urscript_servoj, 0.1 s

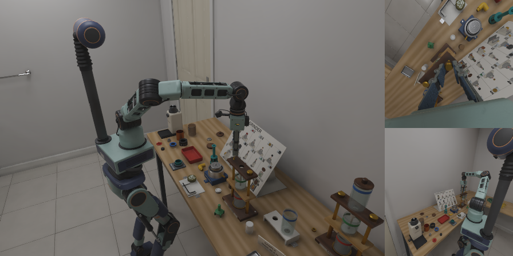R joints 98 51 71 79 -48 83 -163, 314 -477 1079, -1 0 -100, 71 71 -1, 24. Torso joints 389. Base. Camera -437 -1153 1737, 53 70 -47, 78 -62 -5
servoj([1.7122, 0.8895, 1.2408, 1.3831, -0.8391, 1.4527, -2.8503])
rq_move(211)
set_torso([0.389])
set_base([0.000, 0.000, 0.0000])

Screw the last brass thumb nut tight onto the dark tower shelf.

servoj([1.7150, 0.8923, 1.2374, 1.3953, -0.8411, 1.4408, -2.8455])
rq_move(231)
